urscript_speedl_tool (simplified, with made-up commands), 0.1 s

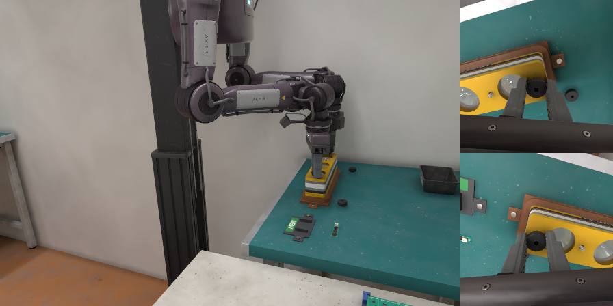R 222 357 894, 0 100 0, 8 0 100, 23. L 307 357 1081, 0 100 0, 69 0 72, 24. Base. Camera 446, -2 31 95, 100 5 0

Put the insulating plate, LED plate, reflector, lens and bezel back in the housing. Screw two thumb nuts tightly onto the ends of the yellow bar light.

right: speedl(in_tool([0.000, 0.000, 0.000, 0.00, 0.00, 0.05]), a=5)
right: rq_move(172)
left: speedl(in_tool([0.000, 0.000, 0.000, 0.00, 0.00, 0.04]), a=5)
left: rq_move(175)
set_base([0.000, 0.000, 0.00])
